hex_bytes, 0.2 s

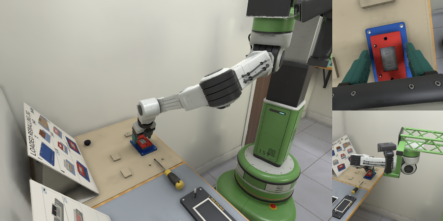R -136 587 823, -23 91 35, 84 0 55, 67. Base. Camera 630, -1 47 88, 100 3 0

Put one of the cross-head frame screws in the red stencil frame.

8067FF7F080080080048B800800800
